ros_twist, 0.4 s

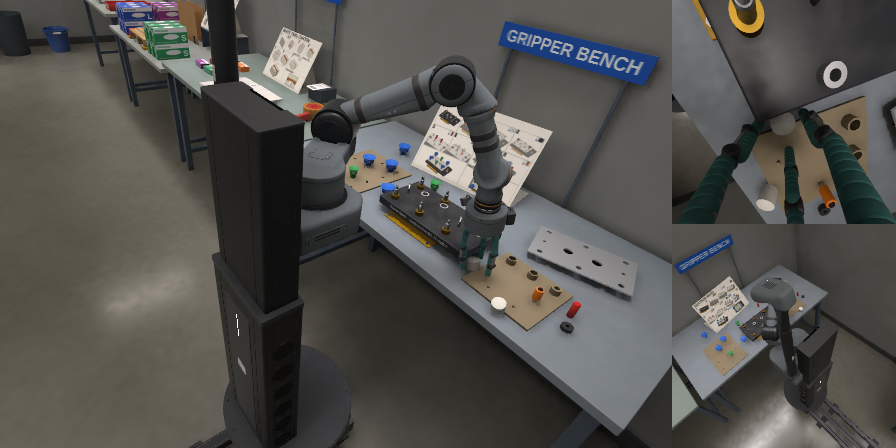R 461 -245 30, 16 -8 -98, 91 40 12, 63. Base. Camera -408 -629 748, 53 61 -59, 79 -60 8

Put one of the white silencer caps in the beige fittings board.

twist: {linear: {x: 0.001, y: 0.000, z: -0.001}, angular: {x: 0.00, y: 0.00, z: 0.00}}
gripper: {position: 0.035}
cmd_vel: {linear: {x: 0.000, y: 0.000}, angular: {z: 0.000}}
